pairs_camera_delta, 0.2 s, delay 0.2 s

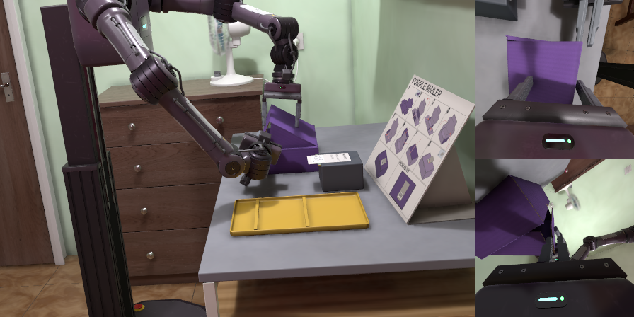R 73 -65 1748, 11 -38 92, -93 -35 -4, 10. L 131 -108 1825, -5 99 9, -100 -5 6, 88. Base. Camera 567, -9 -95 -29

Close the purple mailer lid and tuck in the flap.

R: position x=-2 y=+12 z=-26 rotation rx=+0.0 ry=-0.1 rz=+0.2 grip=+1 | L: position x=+6 y=+4 z=+2 rotation rx=+0.2 ry=-0.3 rz=+0.8 grip=-11 | base forward=+0 left=+0 turn_left=+0.0
